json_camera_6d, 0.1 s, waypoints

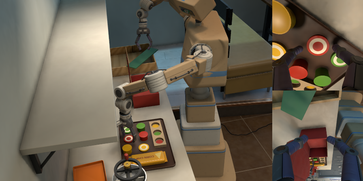R 57 -297 2201, 6 97 25, 99 -4 -11, 42, tips 0 -30 146, 0 29 146. L -42 258 1753, 9 82 56, -66 -37 65, 68, tips 0 42 146, 0 -42 147. Base. Camera 2049, -9 -82 -57
{"right": {"position": [0.057, -0.297, 2.201], "rotation": [0.092, -0.254, 0.963, 0.994, -0.039, -0.106], "gripper": 0.042, "thumb": [0.000, -0.030, 0.146], "index": [0.000, 0.029, 0.146]}, "left": {"position": [-0.042, 0.258, 1.753], "rotation": [-0.744, 0.435, -0.507, -0.662, -0.372, 0.651], "gripper": 0.068, "thumb": [0.000, 0.042, 0.146], "index": [0.000, -0.042, 0.147]}, "base": [0.000, 0.000, 0.000]}

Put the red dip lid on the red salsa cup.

{"right": {"position": [0.058, -0.297, 2.200], "rotation": [0.092, -0.254, 0.963, 0.994, -0.039, -0.106], "gripper": 0.043, "thumb": [0.000, -0.031, 0.146], "index": [0.000, 0.029, 0.146]}, "left": {"position": [-0.041, 0.265, 1.758], "rotation": [-0.744, 0.434, -0.508, -0.662, -0.374, 0.650], "gripper": 0.056, "thumb": [0.000, 0.036, 0.146], "index": [0.000, -0.035, 0.147]}, "base": [0.000, 0.000, 0.000]}
